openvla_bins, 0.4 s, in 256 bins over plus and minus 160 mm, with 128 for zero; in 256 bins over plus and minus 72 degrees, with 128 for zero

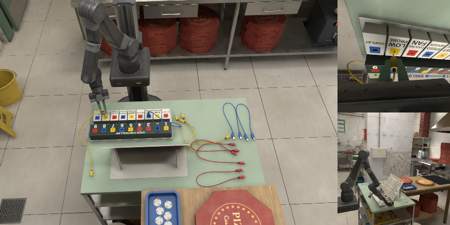R -382 -7 1787, 18 92 34, 95 -25 17, 14. Base. Camera 1536, -1 -58 -81

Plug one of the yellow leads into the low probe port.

130 129 128 128 128 128 0 128 128 128
